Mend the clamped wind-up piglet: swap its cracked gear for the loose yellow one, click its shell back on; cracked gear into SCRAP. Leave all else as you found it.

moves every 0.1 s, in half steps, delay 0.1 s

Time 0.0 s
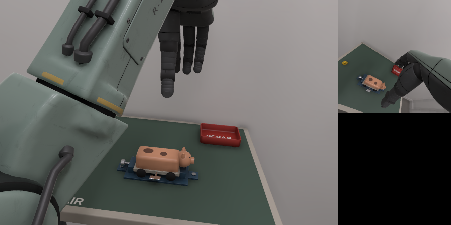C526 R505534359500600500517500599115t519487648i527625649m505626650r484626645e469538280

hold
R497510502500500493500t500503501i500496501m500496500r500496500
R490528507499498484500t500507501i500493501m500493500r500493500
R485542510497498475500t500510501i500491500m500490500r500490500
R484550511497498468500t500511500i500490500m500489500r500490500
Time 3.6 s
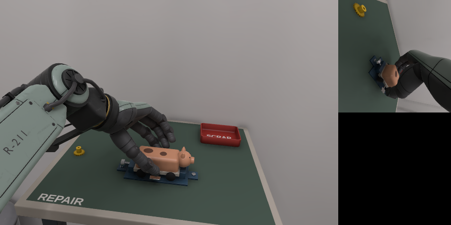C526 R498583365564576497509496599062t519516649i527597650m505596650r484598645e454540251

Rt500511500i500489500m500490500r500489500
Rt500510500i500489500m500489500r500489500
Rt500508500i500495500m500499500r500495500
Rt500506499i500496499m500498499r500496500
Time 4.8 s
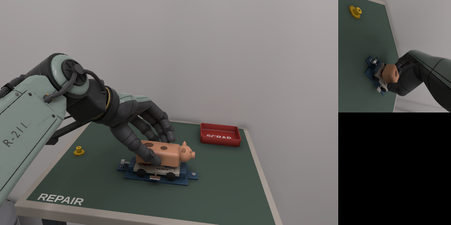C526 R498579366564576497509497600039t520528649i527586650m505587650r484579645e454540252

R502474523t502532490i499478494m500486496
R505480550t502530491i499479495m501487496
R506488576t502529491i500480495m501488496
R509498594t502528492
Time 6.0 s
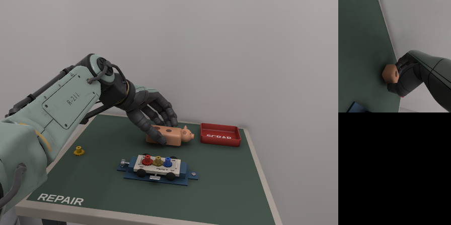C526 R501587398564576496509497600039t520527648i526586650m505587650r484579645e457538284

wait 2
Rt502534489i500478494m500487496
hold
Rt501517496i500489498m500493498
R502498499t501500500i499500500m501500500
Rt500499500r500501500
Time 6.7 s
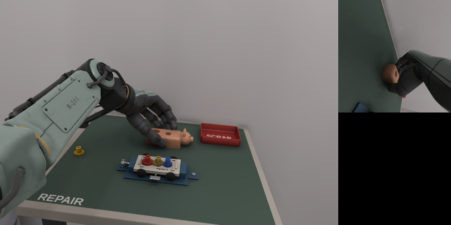C526 R501589397564576497509497600040t519527648i527586650m505587650r484579645e457538283

Ri500501500m500501500
Rt500501500i500501500m500501500r500502500
Rt500500499i500501500m500502500r500502500
Rt500496500i500505500m500505500r500506500
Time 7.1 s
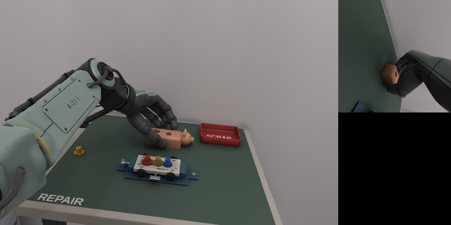C526 R501589397564577497509497600044t520525649i526588650m505588650r484580645e457538283

Rt500491500i501509500m500507500r500512500
R500492500t500490500i501510499m500509499r500515500
R500480500t500492500m500507499r500513500
R500466500t500496500m500503500
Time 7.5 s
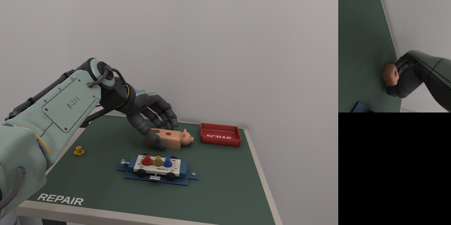C526 R501588397564576497509497600059t520517648i527596650m505596650r484592646e457539283

R500454500
R500454500
R500464500i500499501
R500480500
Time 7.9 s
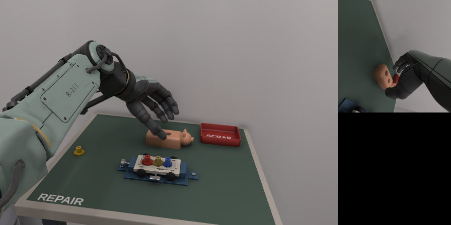C526 R501579397564577497509497600066t520513648i527599649m505599650r484599646e457539283

R500492500
R500498500
hold
hold
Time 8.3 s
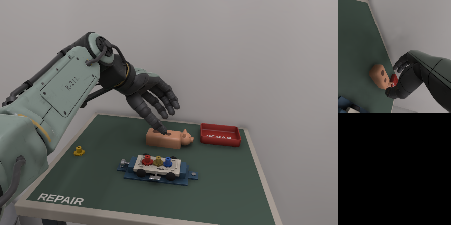C526 R501577397564576497509497600066t520513648i527598650m505599650r484599646e457538283

Ri500502500m500499499
Rt500494501i498508501m500487495r500492498
Rt500485501i496518500m501465476r501468485
Rt500478500i494519499m502458454r502454462
Rt500481498i494517497m502471449r502460447
Rt500489498m501489470r502482452
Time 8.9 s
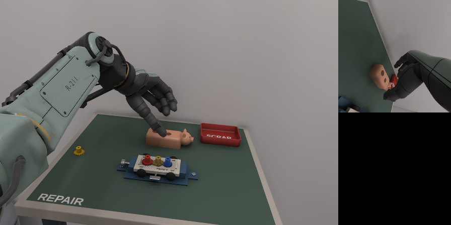C526 R501577397564576497509497600072t519498650i523615651m506563625r484566628e457538283

Rm501497489r501496473
Ri500502500m501500495
Rr500500497
hold
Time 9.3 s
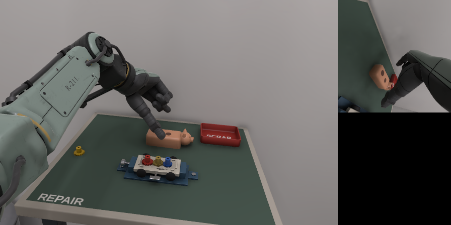C526 R501577397564576497509497600082t519487648i519625648m508552593r487548581e457538283

R499500498t500501500i500498500
R499496488t500504501i500497501
R498492472502500499500t500508501i500494501
R495488455t500510501i500493500
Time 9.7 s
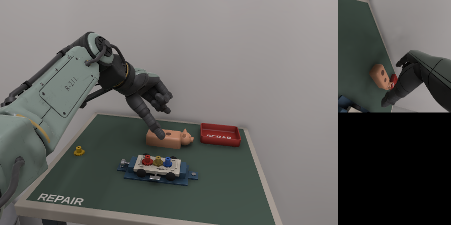C526 R501576396564576497509497600078t520489648i520620650m508553590r486548580e457539282

R495486440503500498500t500511500i500491500
R494488429503500498500t500510500i500491500
R494492421503500498500t500510500i500490500
R492500422502500496500t500511500i500490500
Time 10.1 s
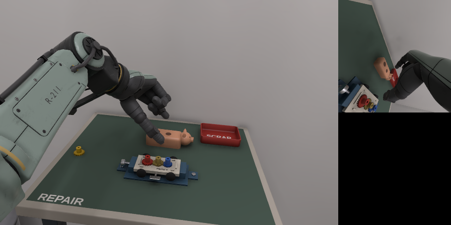C526 R500574384565576499509494599060t520502649i520610650m508553590r486548580e455541269

R494510429502500496500t500511500i500490500
R494520443t500510500i500490500
R497524461501502497500t500509500i500490500
R498528480t500509500i500490500
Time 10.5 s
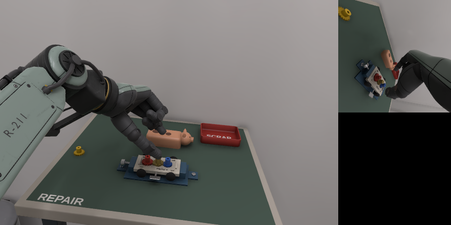C526 R498575368567575501508492599040t520515649i520597650m508553590r486548580e454541252

R499530491500500500500t500509500i500489500
R499524498t500510500i500494500
R500518500t500509500i500494500
R500514500t500503499i500493499m500500499
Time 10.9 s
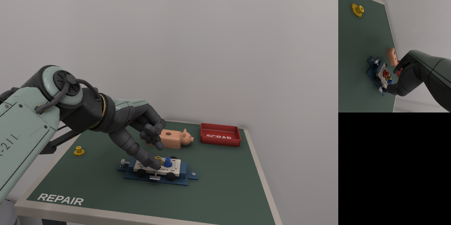C526 R498581365567574500509491599023t519526649i520584650m508553590r486548580e454540249

R500512500t501516496i503478495m500500497r500501497
R500508500t500501500i500498500m499500500r500501500
Rt500506499i500496499m499500500r500500499
Rt499494502i498511502m500500502r500499502
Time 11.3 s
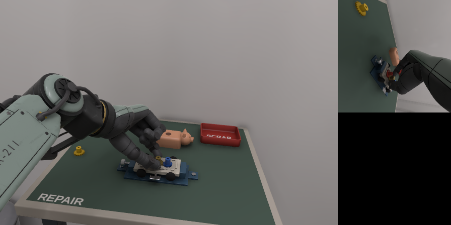C526 R498584365567574500509492599004t520538647i522570648m508553588r486549578e454540249

Rt500497501i499506501
Rr500500501
hold
hold
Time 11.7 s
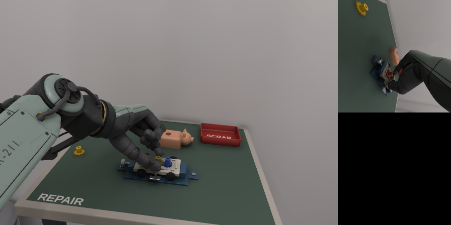C526 R498584365567574500509492599014t520533649i520579650m508553590r486548580e454540249

Rt500505500i501496500
Rt500506500i501495500
Rt500506500i501494500
Rt500505500i500495500
Rt500504500i500495500
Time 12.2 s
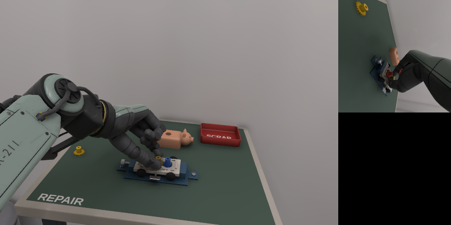C526 R498584365567574500509492599005t520539649i521574650m508553590r486548580e454540249

Rt500504500i501495500
Rt500505500i501494500
Rt500505500i500499500
Rt500503499i500496499m500500499r500500499
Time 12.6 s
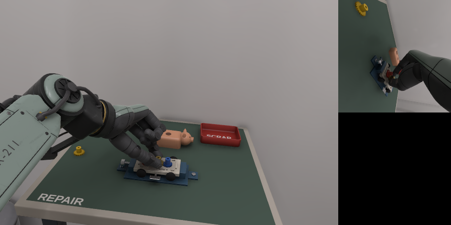C526 R498584365567574500509491599000t520542649i522570651m508553590r486548580e454540249

Rt501507497i501492497m500500496r500500497
Rt501508496i502489496r500500496
Rt501508497i502490497m500500496
R500494500t501510497i502490497m500500496r500500497
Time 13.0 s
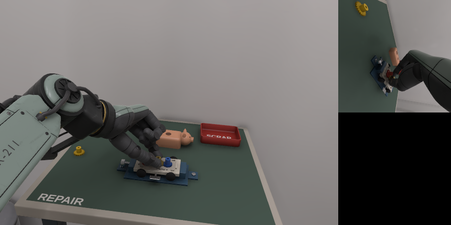C526 R498584365567574500509492599000t520543648i522569650m508553586r486548577e454540249

R500486500m500500496r500500497
R500480500m500500496r500500497
R502476499t501509498i501490497m500500496r500501497
R510474508500504500500m500500496r500501497
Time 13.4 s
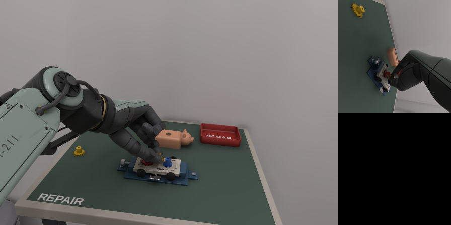C526 R498580365567574501509491599000t520543648i522569650m508553581r486549573e454540249

R523476523501508502500
R540480543502514503500m500500497r500501497
R557486558502520506500
R568490567503522508500
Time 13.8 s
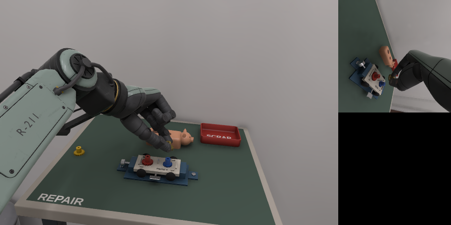C526 R505576372565576496517491598000t520543649i522568650m508553577r486550569e454541256

R573494573503524508500m500501499r500502498
R573498573503524508500
R575498572503524508500
R575500572503524508500
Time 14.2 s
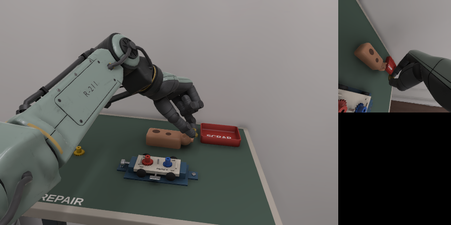C526 R521575387559580486535491593000t520543649i522569650m508554576r486552567e459539279

R573504573505524507500
R567514565505522507500
R556526556505520507500
R545534544503514505500
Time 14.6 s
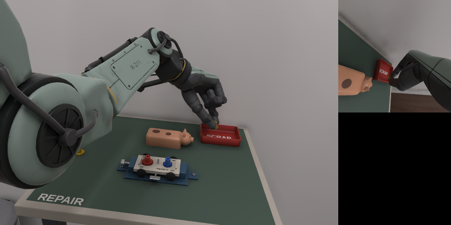C526 R536577402550583477552492585000t520543649i522569650m508554576r486552567e467531302

R527540528501508502500
R511540512503504501500
R502534503
R500524500
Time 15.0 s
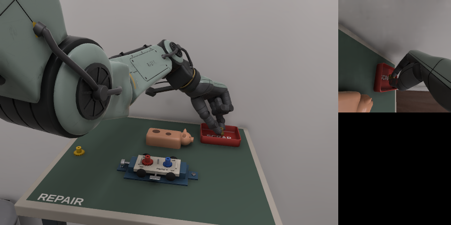C526 R541586407547584475558492581000t520543649i522569650m508554576r486552567e472525313

hold
hold
R499502498
hold
